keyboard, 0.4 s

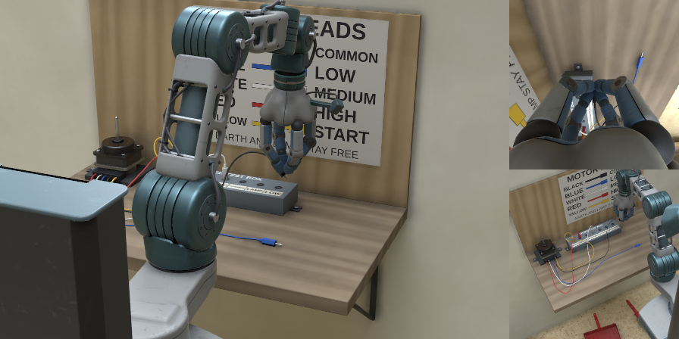R 63 599 1548, -2 100 5, -94 0 -33, 3, tips 0 -10 157, 11 0 158, 0 12 160, -14 0 160. Camera 719, 0 37 93, 100 0 0

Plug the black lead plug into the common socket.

> a28 f5 w37 i6 e1 j13 x3
